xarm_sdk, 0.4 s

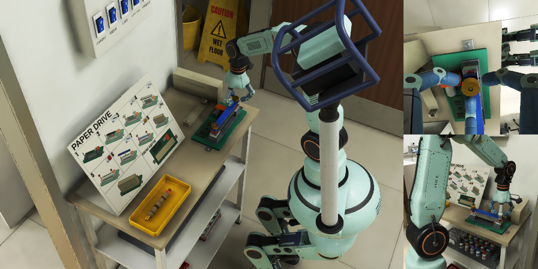R 327 -165 82, 0 0 -100, -67 74 0, 37, tips 0 -27 132, 23 13 132, -23 13 133. Base. Camera -7 1120 1272, 24 -65 -72, -94 -34 0
arm.set_servo_cartesian([327.0, -165.4, 82.4, -180.0, 0.1, -138.0])
arm.set_gripper_position(224)
arm.move_thumb(0.0, -26.9, 132.1)
arm.move_index(23.2, 13.3, 132.2)
arm.move_middle(-23.0, 13.1, 132.6)
base.move(0.0, 0.0, 0.0)

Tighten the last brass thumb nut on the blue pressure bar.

arm.set_servo_cartesian([327.0, -165.5, 82.3, -180.0, 0.1, -137.3])
arm.set_gripper_position(149)
arm.move_thumb(0.0, -20.9, 132.1)
arm.move_index(16.2, 9.3, 132.2)
arm.move_middle(-16.0, 9.2, 132.6)
